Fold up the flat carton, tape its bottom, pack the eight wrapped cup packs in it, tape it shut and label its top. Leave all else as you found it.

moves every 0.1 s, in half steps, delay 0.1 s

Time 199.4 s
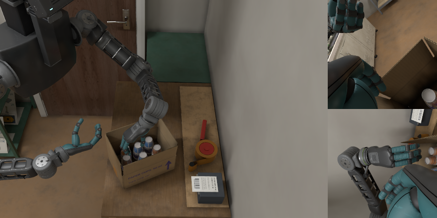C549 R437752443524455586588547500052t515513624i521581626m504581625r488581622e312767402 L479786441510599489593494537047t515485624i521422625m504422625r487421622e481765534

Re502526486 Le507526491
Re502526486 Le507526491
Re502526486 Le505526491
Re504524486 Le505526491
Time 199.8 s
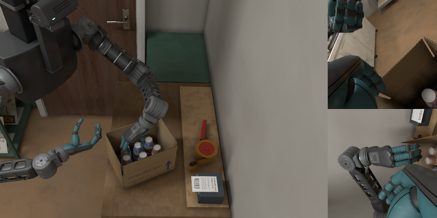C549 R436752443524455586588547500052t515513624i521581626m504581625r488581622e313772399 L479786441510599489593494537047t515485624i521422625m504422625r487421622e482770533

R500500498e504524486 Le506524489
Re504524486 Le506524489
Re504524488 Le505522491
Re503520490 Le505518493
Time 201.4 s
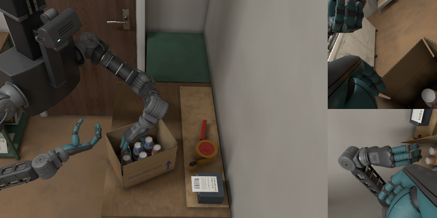C549 R436752443523455586588547500052t515513624i521581626m504581625r488581622e315783393 L479786441510599489593494537047t515485624i521422625m504422625r487421622e485781528

R496520501477498489500t500495500i500505500m500505500r500505500e503520507 L526488500497496506500t500495500i500504500m500504500r500505500e515478508
R490538503455496477500t500483500i500517500m500517500r500516500e505524509 L553474500496492512500t500487500i500512500m500512500r500512500e521462511
R490546503444494472500t500475498i500521499m500524500r500528498 L572468506496488514500r500512500
R488546502441492473500t500470493i500532489m500534490r500531492 L567476514496488514500t500488500i500512500m500512500r500513500
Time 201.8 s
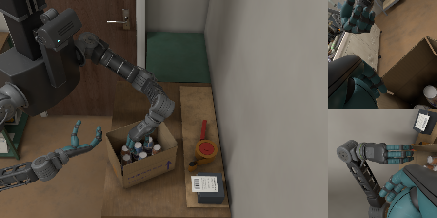C549 R435757444518471594593537493073t515503625i521592626m504591626r488592622e315786394 L486782441506599488591499540032t515477625i521429625m504429625r487429622e487777529

R486546500441492473500t501470488i500530484m500533483r500531485 L561492527496488514500t500499500i500501500m500501500r500506500
R486546500441490473500t500475485 L559504541496490512500t501495498i500503499m500502499r500506500
R488546500443488474500t499485489i500515489m500513491r500511492 L559512551499490510500t500496500i500505500m500504500
R488546498443488474500t497493492r500506495 L559514553499490510500t500496500i500504500m500504500
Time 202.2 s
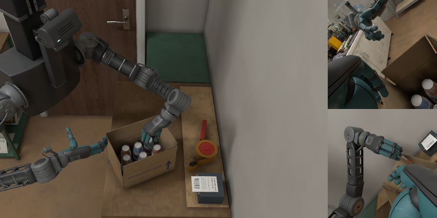C549 R432768444510509599598515488096t515467612i521624611m504627610r488626608e315786394 L498781447498599486588509547019t515470624i521436625m504435625r487438622e489775533

R488546496443488476500t500498496i500504497 L557516553497492510500i500504501m500504501
R489548494441488475500 L555516552497492510500t500498500i500501500m500501500
R489548492441486477500e495482493 L555516552499490510500t501494498i500504499m500502499
R489548490443486478500e495478493 L555516552499490510500t500499500i500501500m500501500
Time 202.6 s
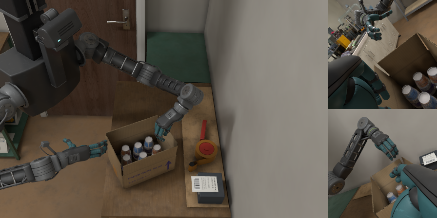C549 R430779443507547588600494495096t515464606i521630607m504630609r487631605e315784393 L510784458491598484584516553011t515466624i521440626m504440625r487440622e491778541

R489546490442484479500 L553518552497492510500
R490546488442484479500 L553520554496492512500
R490544486440484479500 L550520556498490512500
R490546484440482481500 L545524555498490512500
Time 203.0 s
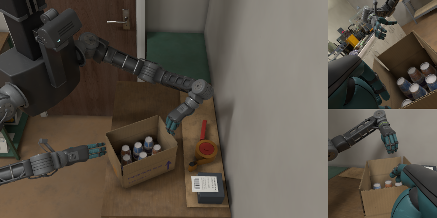C549 R427790440508577563597480511096t515464606i521630607m504630609r487631605e314780392 L521787468485597481578524557010t515466624i521441626m504440625r487440622e493779547

R490546484442482483500 L532532557499490510500
R490544482441482485500 L520540557496490512500e496524552
R491544480441482485500 L510544558496490512500
R490540482443482486500 L502546555498490512500
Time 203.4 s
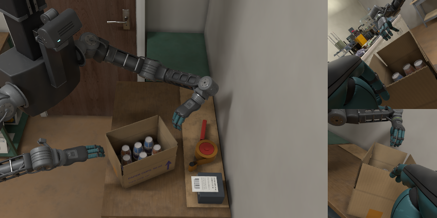C549 R426800435512595528592479533096t515464606i521630607m504630609r487631605e312776391 L527794480478595478572531562010t515466624i521441626m504441625r487440622e493782555

R494526487463488491500 L499530534
L500512514
hold
R502500500 L500500498500500500500
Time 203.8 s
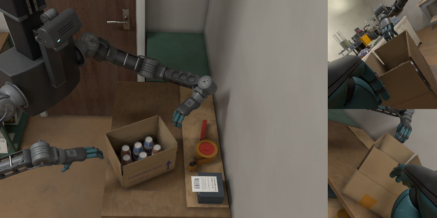C549 R425805432516598507588482543096t515464606i521630607m504630609r487631605e311774391 L527799486475594476568534565010t515466624i521441626m504441625r487440622e491786563

hold
R504502503 L494502497
R522504513 L476504486
R543510524 L455510477
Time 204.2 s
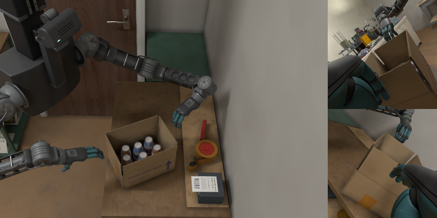C549 R425805432516598508588482543096t515464606i521630607m504630609r487631605e312775391 L526799485475594476568534565010t515466624i521441626m504441625r487440622e491787563

R550512530 L451512477
R545512525 L458512480
R545506523 L457506478
R549504523 L447504472
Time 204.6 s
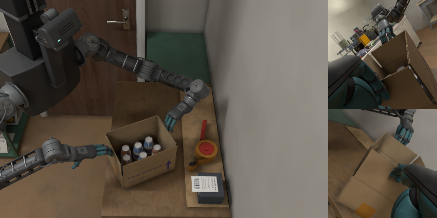C549 R435807438516598508588482543096t515464606i521630607m504630609r487631605e324788392 L517801481475594477568534565010t515466624i521441626m504441625r487440622e489792565

R555510528 L444510472
R556520528i499502498 L444518472m500496501
R553530528m500502499 L445530474i500496500
R547540525i499503497m500503498 L451542477i500493502m500496501
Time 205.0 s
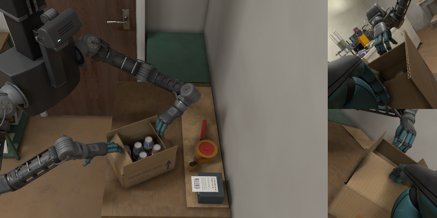C549 R446810443516598508588482543096t515464606i521629608m504627610r487631605e338797394 L506804475475594476568534565006t515466624i521447624m504442625r487440622e486796566

R536550519i500501499 L460552480i500491502
R526554514m500505498 L468556485i501490503
R517552509i500499501 L479552489i501492502m500501500
R507536505 L489538494i500500501
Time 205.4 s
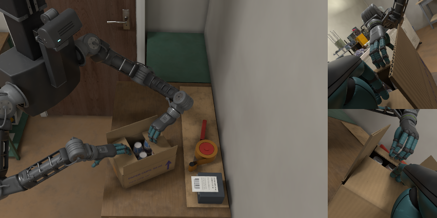C549 R453819446517598508588481543096t515464606i521630606m504631607r487631605e344802398 L499813472475594476568534565013t514466624i521438626m504439626r487440622e482802566

R496490499 L506486503i500503499
R491440495 L522434513
R495412491m500498501 L538402520i500502499
R505410493500500502500m500498501 L545402523t500503501e533452495
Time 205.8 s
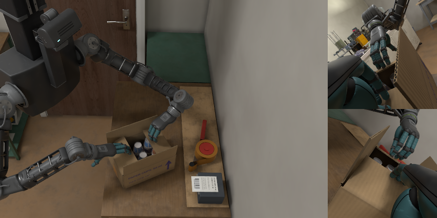C549 R452814446517598508588481543096t515464606i521630607m504633607r487631605e345802398 L500807473475594476568534565009t515465624i521440625m504440625r487440622e482801566

R520414499499500504500 L558420535t500501500
R536422505497500504500m500499501 L572442549
R553436512497500506500 L580466562
R566454518497500508500 L573480571
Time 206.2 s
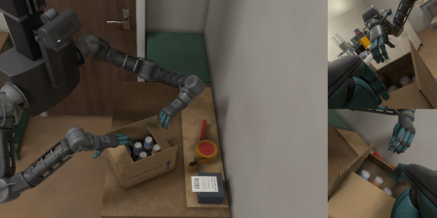C549 R457798446515599507589484543096t515464606i521629607m504631608r487631605e356797395 L513792481475594476568534565010t515466624i521441625m504440625r487440622e489792565

R577474523497500510500 L542494587e507472562
R585488529494500511500 L506498600e492486594
R588496533494500511500 L477504606e476500608
R586502533494500511500 L460504597502496500500
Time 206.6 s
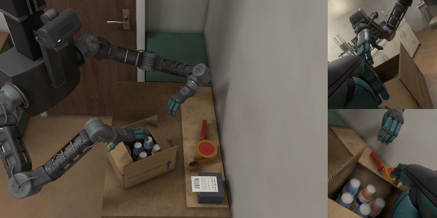C549 R473793450507600504590492544096t515464606i521629607m504631608r487631605e377792399 L520791499475594476568534565010t515466624i521441625m504440625r487440622e490786576

R573520523495500509500 L442502568514484498500
R556542516495500505500 L426498536527470496500
R535564509497500504500 L413496499537460493500
R521576505 L411494475542452492500
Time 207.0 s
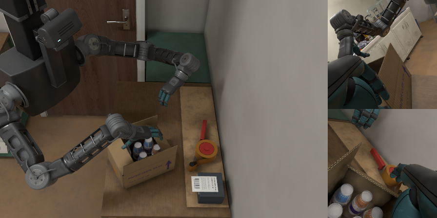C549 R487798455501600501590499544096t515464606i521629607m504631608r487631605e392788406 L508791511481597485558524578010t515466624i521441625m504440625r487440622e483786597

R512582502 L410492463544450492500
R506582499 L413492461542448492500
R500580498 L413494461544448492500
R496574497498500500500m500499500 L418494464539450494500
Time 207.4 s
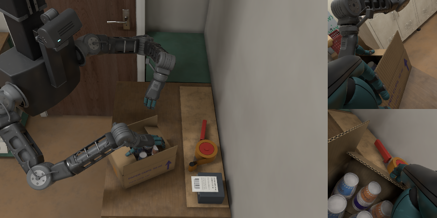C549 R489814455500600501590499544096t515463605i521630607m504631608r487631605e391794409 L490790506489599510528494596010t515466624i521441625m504440625r487440622e483780602

R496550497 L447496476525468496500
Rt500501501i501500500m500498501 L479498491510486497500
hold
Rm500498502
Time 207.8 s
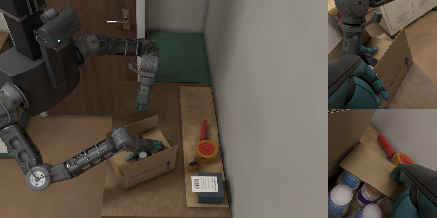C549 R490820455501600500590499544096t515463605i521629607m504632607r487631605e388797410 L481789502489597523508477597010t515466624i521441625m504440625r487440622e488779594

Rt499501501
Rm500497503
L498500502
Rt499501501 L498500502500500502500
L498500502
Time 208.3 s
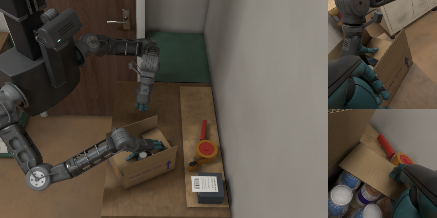C549 R490820455501600500590499544096t515463606i522630607m504631607r487631605e388797410 L481789503489597523509478597010t515466624i521441625m504440625r487440622e488779594

Rm500496503
Rt499501502
hold
L503506492
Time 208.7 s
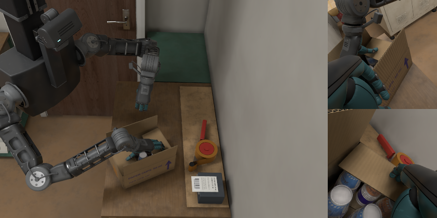C549 R490820455501600500590499544096t515464606i522630607m504631608r487631605e388797410 L481789503488597523509478597010t515466624i521441625m504440625r487440622e488779594

L509516477
Rt499501500m500495503 L515526464500498500500
L520532458
L522536457
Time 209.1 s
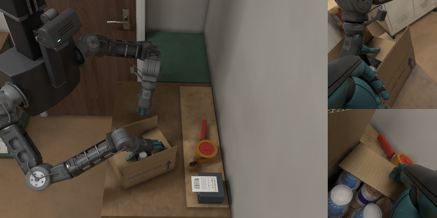C549 R489821455501600500590499544096t515464607i522630607m504632608r487631605e388797410 L483793498488597523508478597010t515466624i521441625m504440625r487440622e488781591

L523542453
Rm500494503 L523546451r500498500
L523548451
L520548456498500500500r500496501
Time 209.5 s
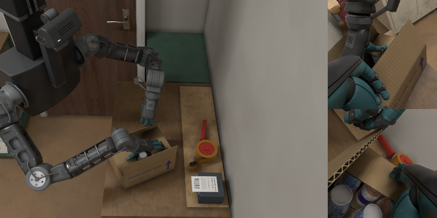C549 R490821455501600500590499544096t515463606i522630607m504631608r487631605e388797410 L488800488489597523508478597010t515466624i521441625m504440625r488443621e489785583

L518546462492500497500r500496501
L512546473489500494500r499494502
L506546485483500491500r499493502
L503544492479500489500r499493502
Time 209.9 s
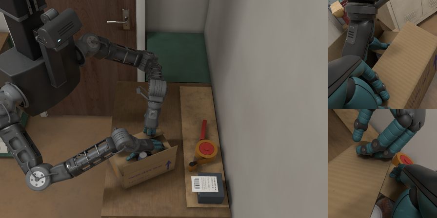C549 R490821455501600500590499544096t515463606i522630607m504631608r487631605e388798410 L491809481491598517507484598010t515466624i521441625m504442625r488443620e488789579

L500540498477500489500
R495484495m500494504 L500532500483500491500m499497501r499493502
R493440493 Li500498501m499496502
R492404487499496504500t500501501 Lm500496501r500502500
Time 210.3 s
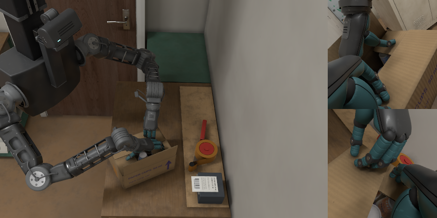C549 R489818455501600500590499544096t515464606i522630607m504628610r487631605e388797410 L492814479498600503507498600009t516466624i521442624m504442624r487436622e484792587

R489386476497492506500t501500500m500502499 Lm500496502r501504499
R485390463495486509500m500505497 Li500497502
R479398452492482513500t500499499 Li500496501
R476404444489478517500 Li500496501r500501500
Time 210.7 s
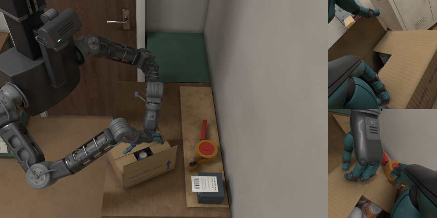C549 R487799450497600498587503548096t515464607i522630607m504628610r487631605e393787407 L492814479498600503507498600009t516466624i521443625m504441625r488439622e484792587

R474406442489476517500m500501499 Lt499499500i500495501
R480426455492480513500 Li500495502m500496502
R489460476495490507500 Lt498499501i500495502
Lt498498500i500494502
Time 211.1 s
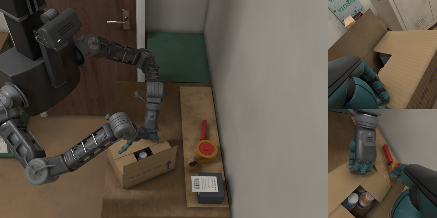C549 R482780439488599490577516561096t515464606i522630607m504630608r487631605e397774404 L492814479498600502507498600010t516467624i521443625m504441625r488440622e484792587

R498502502500500502500
R498502500 Li500494501
Rt505503503i500501500 Li500493501
Rt533524511i501504498m500504500r500501500 Lt497499500
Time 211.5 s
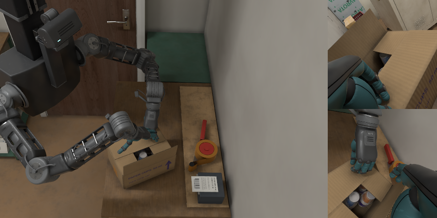C549 R481780439487599489577517561096t515464606i522630607m504630608r487631605e398773404 L492814479498600502507498600009t516466625i521442625m504440625r488440622e484792587

R500500500t560556506i503509494m500512500r499503499
Rt562588486i504511492m500517498r497509497
Rt529603465i504507494m501518493r496509496 Li500495502
Rt488588461i502504496m501510495r496509495
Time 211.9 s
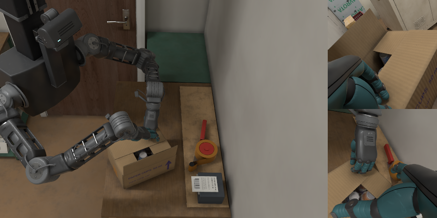C549 R482780439487599489577517561096t583530607i525640600m504646607r486638602e398773404 L492814479498600503507498600010t516465625i521440625m504440625r488440622e484792587

Rt474554474i501502498 Lt497500499
Rt477523491m500501500r499503497
Rt487507499 Lm499497502
R507498477495492503500t492503500 Lt501501500
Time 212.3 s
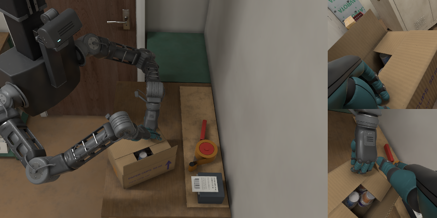C549 R482780438487599489577517561032t562601574i526643597m505654602r483644598e398773404 L492814479498600502507498600009t513465624i521441625m504440625r488440622e484792587

R523496439488478512500
R540498409481466517500t498501499e538432520 Lt502501500
R547504402479462519500e545408527 Lt501500500i501494501
R550526420484470516500e538414532
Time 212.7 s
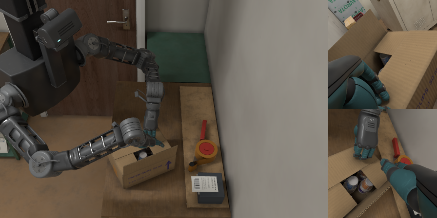C549 R487779425481596478564529571030t555604574i526643597m505654602r482645597e402765406 L492814479498600502507498600010t514466624i521441625m504441625r488440622e484792587

R558556448491484509500 Lm500496502
R542570488496494501500 Li501494502
R508554531
R479534549503498496500
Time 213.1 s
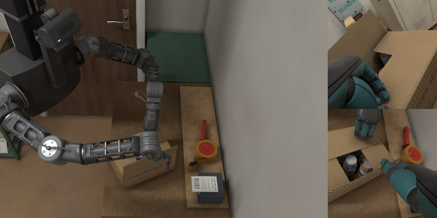C549 R496789417478593470554537576030t555604574i526643597m505654602r482645597e410755414 L492814479498600502507498600010t515466624i521440625m504440625r488440622e484792587

R471526546509494493500
R472534540514490490500
R474544539518488488500i502499502 Li500493502
R474552537522486489500
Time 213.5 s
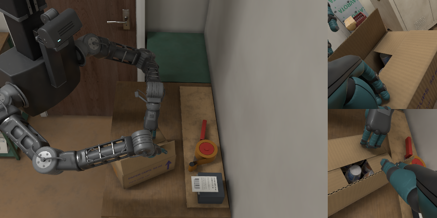C549 R492794426486596476553527580031t555604574i524645595m505654602r482645597e405764408 L492814479498600502507498600010t515466624i521441625m504441625r488440622e484792587

R475560533526484488500i504498502
R478566529528482488500i505498502
R480570523528480488500
R480572523528480488500i506497504
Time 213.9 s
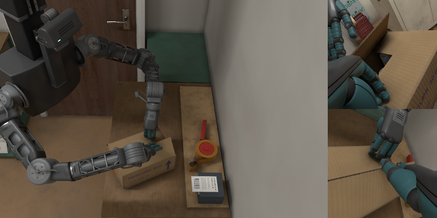C549 R489805433498600494546506589031t555604574i522646594m504654602r482645597e397777405 L492814479498600502507498600010t515466624i521441626m504441625r488440622e484792587

R480570525528480488500i506496505m501497503
R480566529530480490500i507495505m502497503 Li499493501
R479560535530480490500i507496504m503498502
R478556539530480490500i505497503m504501498 Lm500495502
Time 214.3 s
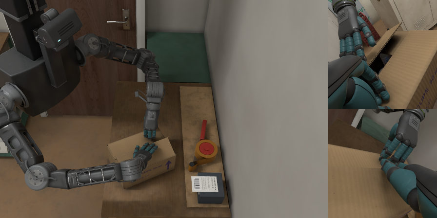C549 R487817438506598516535483592029t555604574i528643598m501653603r482645597e391789406 L492814479498600502507498600010t515466624i521440625m504441625r488440622e484792587

R478554541529482492500i499500500
R483550536527482494500i496502498m505499501r500499501 Li500494502
R485550532525484496500m501500500r503499502
R488544525519488497500m499500501r504497504
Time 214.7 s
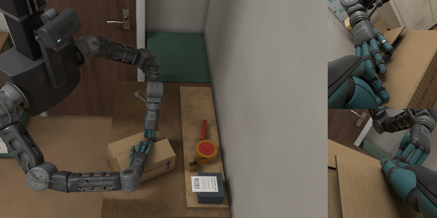C549 R484826446510592537522462590029t555604574i528642598m506654601r480647594e389798411 L492814479498600502507498600010t515466624i521440625m504440625r488440622e484792587

R492536511t503499500r502499502
R495524503502496500500r500499501
Rr499500500 Li501495502
R496510501498500500500t503499501m500499501
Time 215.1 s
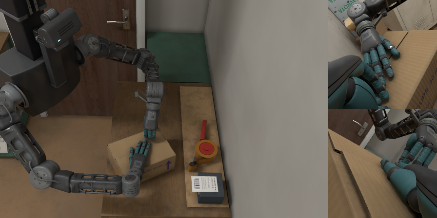C549 R483831449509589544518455588030t555604574i527644596m505654601r483645597e390801415 L492814479498600502507498600011t515466624i521440625m504440625r488440622e484792587

Rt503499501 Lm500496502
Rt500500501
Rt498500501m500499501
Rt499500501 L495502505m500497502
Ri500499501m500499500r500499501 L495480505
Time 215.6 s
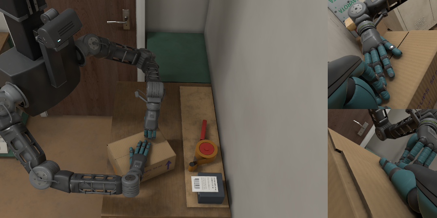C549 R483831449510589544518455588030t557604574i527644596m504654601r482645597e390801415 L492814479498600502507498600011t515466624i521440626m504440626r488440622e484792587

Rt499500501 L520468513502486500500t500512501i500482500m500487501r500488500
Ri500499502m500498501r500499502 L564470530500460498500t500517500i499485498m500485498
Rt500499501m500498502 L598482547500440498500i499490498m500488498
Rm500500501 L607488554500432498500i500498499m500495499r500492500
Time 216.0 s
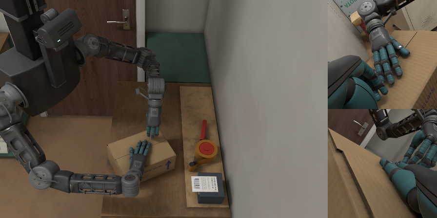C549 R483831449509589544518455588030t557604574i526644596m504654600r482646596e390801415 L498809482498600503495497600032t515475625i521425626m504428627r488431622e485789589

Rt499500501i501499501m500501500r501500500 L608492550500432498500i500501500
Rt499500501i501499501m500499501r500499501 L609498544498432498500
Rm500498502r500499501 L611510532498432498500
Ri501500500r500499500 L613524518500432498500
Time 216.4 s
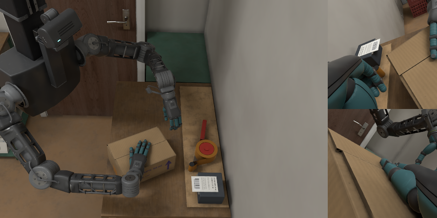C549 R483831449509589544518455588031t556604574i527644596m504655600r482646597e390801415 L520807491498600501449498586044t515483624i521423626m504423626r488424622e484786595

Ri501499500r501499501 L614536507500432498500
Rm500498502r501498502 L617544499500432498500
Ri501498501m500498503 L618548495500432498500
Ri500498503r501497503 L617550491500432498500
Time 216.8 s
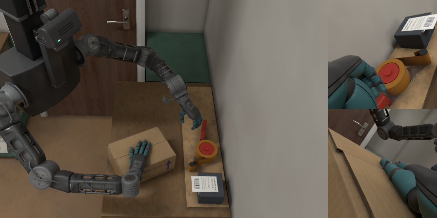C549 R483831449510589544518455588030t556604574i527644595m504654601r482646596e390801415 L544813493498600500415499553044t515483624i521424626m504423626r488423622e486789587

Ri500499502m501498503 L590540491501446496500
L545522494503472496500
Ri500498502r501498503 L512508500502492498500
Rr501497503
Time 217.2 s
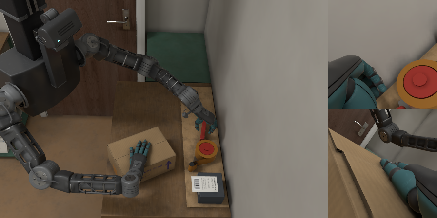C549 R483831449510589544518455588030t556604574i527644596m504654601r482645597e390801415 L562821491499600500402499519044t515483624i521424626m504423626r488423622e489791572

Ri500498502r500498503
L498518500
L500548500500502500500
Rr501498502 L500570500
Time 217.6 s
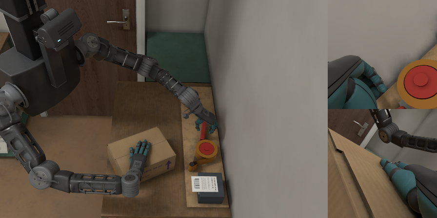C549 R483831449510589544518455587030t556604575i527643597m504654602r482645598e390801415 L562822491500600500402500519044t515483624i521424626m504423626r488423622e488791572

Rr501499501 L500568502500502500500e491514507
Ri499498502 L498558502
Rr500498502 L500550502
L498538500
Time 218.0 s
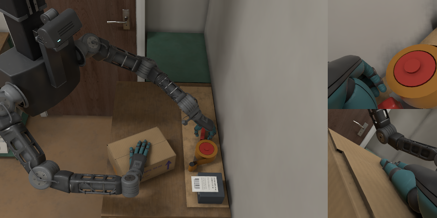C549 R483831449510589544518455587030t556604575i527643597m504654602r483645598e390801415 L562835492500600500402500520044t515483624i521424626m504423626r488423622e487794573

Ri499498503 L498520500
Rm501498502
hold
Ri500498502 Lt500495501i500505500m500506500r500505500
